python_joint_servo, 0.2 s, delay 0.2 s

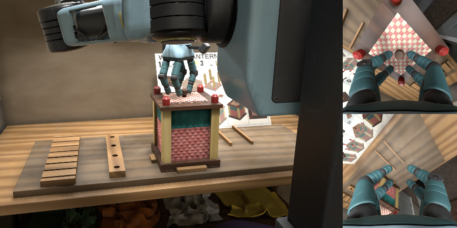R joints 103 31 -97 89 -79 90 9, 505 -113 253, 0 0 -100, -66 -75 0, 30, tips 19 -23 131, 19 23 131, -19 23 131, -19 -23 131. L joints 78 48 -74 118 87 -100 20, 409 151 216, -1 -1 -100, -66 75 0, 29, tips 19 22 131, 19 -23 131, -19 -22 131, -19 21 131. Torso joints 731. Base. Camera -476 366 414, 94 -21 -28, -21 -98 0
right.servo_j([1.789, 0.542, -1.687, 1.552, -1.386, 1.572, 0.149])
right.gripper.move(0.030)
right.move_thumb(0.019, -0.023, 0.131)
right.move_index(0.019, 0.023, 0.131)
right.move_middle(-0.019, 0.023, 0.131)
right.move_ring(-0.019, -0.023, 0.131)
left.servo_j([1.364, 0.834, -1.284, 2.058, 1.516, -1.747, 0.349])
left.gripper.move(0.029)
left.move_thumb(0.019, 0.022, 0.131)
left.move_index(0.019, -0.023, 0.131)
left.move_middle(-0.019, -0.022, 0.131)
left.move_ring(-0.019, 0.021, 0.131)
torso.move(0.731)
base.move(0.000, 0.000, 0.000)

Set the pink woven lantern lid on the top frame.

right.servo_j([1.790, 0.541, -1.687, 1.552, -1.386, 1.572, 0.150])
right.gripper.move(0.070)
right.move_thumb(0.019, -0.043, 0.131)
right.move_index(0.019, 0.043, 0.131)
right.move_middle(-0.019, 0.043, 0.131)
right.move_ring(-0.019, -0.043, 0.131)
left.servo_j([1.393, 0.969, -1.215, 2.084, 1.593, -1.795, 0.253])
left.gripper.move(0.069)
left.move_thumb(0.019, 0.043, 0.131)
left.move_index(0.019, -0.043, 0.131)
left.move_middle(-0.019, -0.043, 0.131)
left.move_ring(-0.019, 0.043, 0.131)
